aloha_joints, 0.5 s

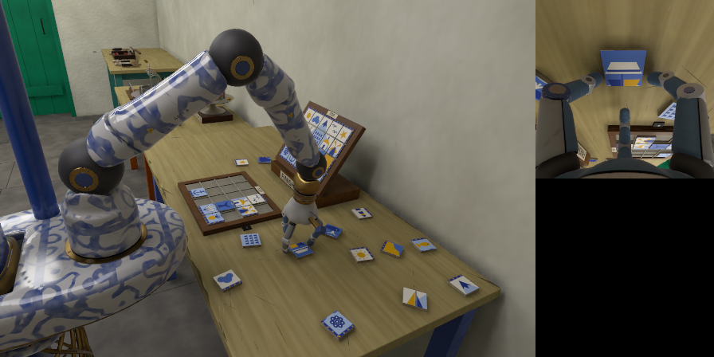R joints 17 48 15 102 -5 33 -155, 523 -10 22, -1 14 -99, -88 46 8, 72, tips 0 -44 147, 38 22 147, -38 22 146. Torso joints 583. Base. Camera 91 -673 626, 40 79 -47, 90 -43 4
[0.296, 0.830, 0.259, 1.787, -0.092, 0.572, -2.697, 0.51, 0.000, -0.044, 0.147, 0.038, 0.022, 0.147, -0.038, 0.022, 0.146, 0.583, 0.000, 0.000, 0.000]

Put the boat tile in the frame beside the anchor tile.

[0.293, 0.846, 0.256, 1.783, -0.095, 0.559, -2.695, 0.38, 0.000, -0.036, 0.147, 0.033, 0.019, 0.146, -0.027, 0.015, 0.146, 0.583, 0.000, 0.000, 0.000]
